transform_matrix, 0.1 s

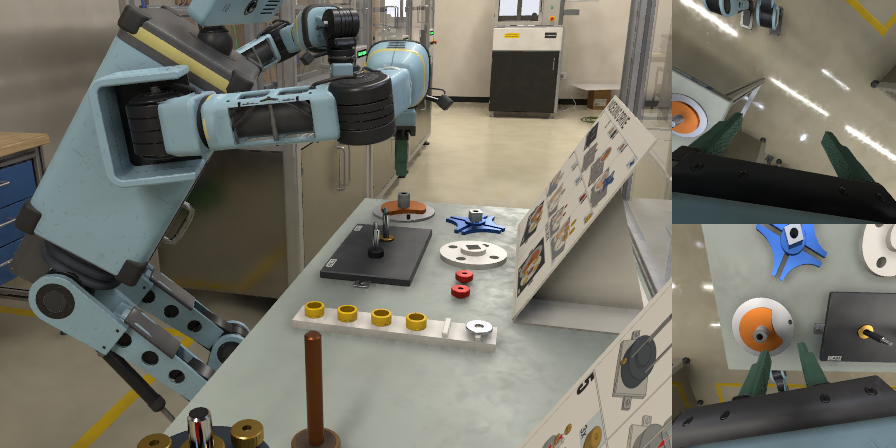R 507 -47 112, 0 0 -100, -8 -100 0, 38. L 406 261 177, 0 1 -100, 0 100 1, 110. Base. Camera 310 -1318 422, 5 95 -32, 100 -5 -1
right matrix: 0.997 -0.082 -0.004 0.507 -0.082 -0.997 0.001 -0.047 -0.004 0.000 -1.000 0.112; gripper: 0.038
left matrix: -1.000 -0.001 0.000 0.406 -0.001 1.000 0.009 0.261 0.000 0.009 -1.000 0.177; gripper: 0.110
base: 0.000 0.000 0.000

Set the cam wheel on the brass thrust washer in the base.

right matrix: 0.912 -0.410 0.001 0.516 -0.410 -0.912 0.010 -0.020 -0.003 -0.009 -1.000 0.103
left matrix: -1.000 -0.001 -0.001 0.406 -0.001 1.000 0.008 0.261 0.001 0.008 -1.000 0.176
